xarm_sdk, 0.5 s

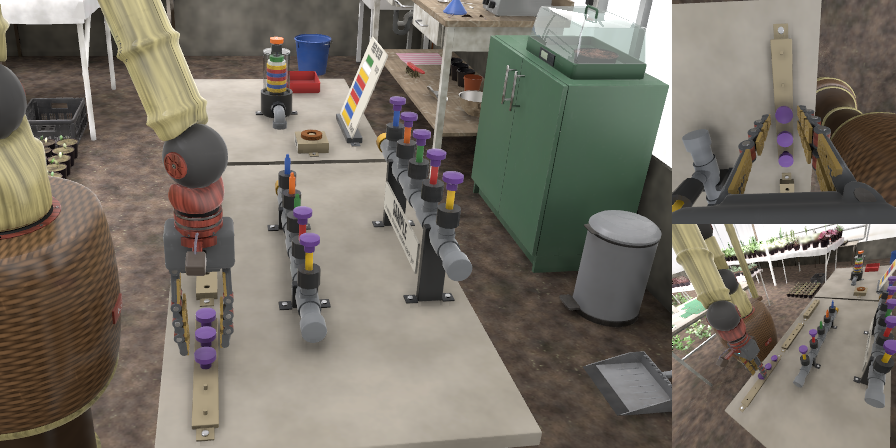R 380 -214 66, 0 0 -100, -99 -11 0, 44. Camera 505 -1079 697, 6 89 -46, 100 -5 4
arm.set_servo_cartesian([380.2, -214.2, 66.2, 179.8, 0.1, -83.9])
arm.set_gripper_position(282)

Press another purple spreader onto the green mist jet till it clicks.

arm.set_servo_cartesian([380.6, -213.2, 50.8, 179.8, 0.0, -83.8])
